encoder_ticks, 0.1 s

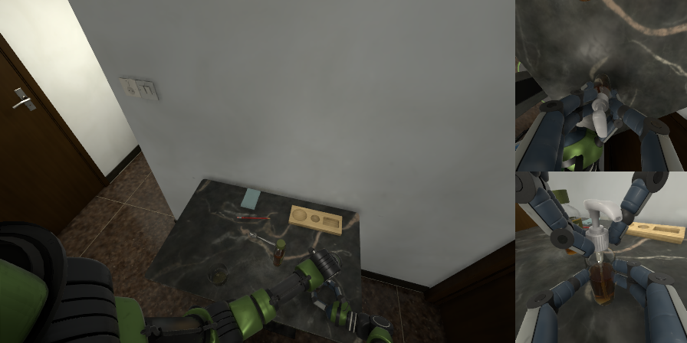R joints 22 2 46 71 -91 -32, 458 -134 62, 73 62 -30, 64 -77 0, 31, tips 0 -24 144, 12 24 146, -12 24 146. L joints -43 13 74 -7 -50 -169, 465 -131 120, -3 2 -100, 82 -57 -4, 15, tips 0 18 145, 12 -14 146, -12 -14 147. Torso joints 767. Base. Camera 110 20 1024, 66 19 -72, 27 -96 0
2297,2069,2575,2860,1014,1683,31,0,-24,144,12,24,146,-12,24,146,1553,2192,2893,1969,1483,127,15,0,18,145,12,-14,146,-12,-14,147,767,0,0,2048

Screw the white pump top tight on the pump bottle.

2297,2071,2571,2860,1014,1683,16,0,8,129,12,-2,137,-12,-3,136,1541,2197,2887,1887,1464,265,19,0,20,145,12,-17,146,-12,-17,147,767,0,0,2048
